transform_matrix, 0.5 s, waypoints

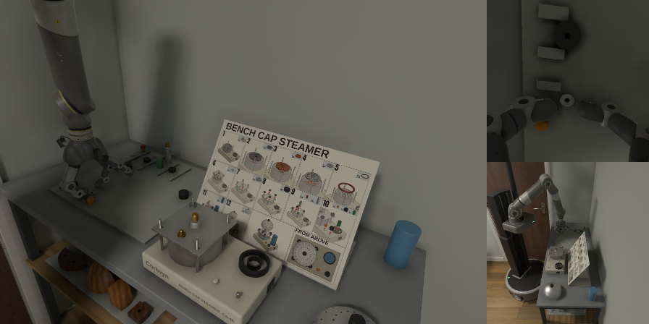R 338 368 824, 0 0 -100, 87 50 0, 24, tips 0 -25 158, 30 125 157, 0 22 160, -30 125 157. Base. Camera 282 -511 1342, 51 73 -45, 84 -54 7
matrix: -0.501 0.865 -0.002 0.338 0.866 0.501 0.000 0.368 0.001 -0.002 -1.000 0.824; gripper: 0.024; thumb: 0.000 -0.025 0.158; index: 0.030 0.125 0.157; middle: 0.000 0.022 0.160; ring: -0.030 0.125 0.157
base: 0.000 0.000 0.000

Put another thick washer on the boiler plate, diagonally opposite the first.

matrix: -0.501 0.866 -0.001 0.338 0.866 0.501 0.001 0.368 0.002 0.000 -1.000 0.811; thumb: 0.000 -0.026 0.157; ring: -0.030 0.124 0.157
base: 0.000 0.000 -0.001
